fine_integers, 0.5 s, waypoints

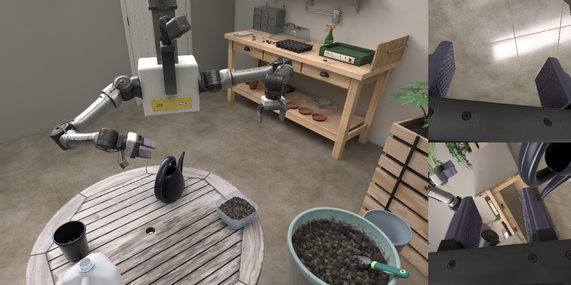R 490 -122 267, 0 91 -42, -18 -41 -90, 48. L 411 432 317, 0 0 -100, 0 -100 0, 94. Base. Camera 1527 -56 952, -82 16 -54, 20 98 0
49041,-12227,26742,-19941,1770,1112,4834,41103,43202,31720,31410,6,-3,9400,0,0,0

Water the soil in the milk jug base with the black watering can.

50168,-14801,23247,-16352,2112,1324,4834,41109,43224,31741,31418,5,-3,9400,-9,8,0
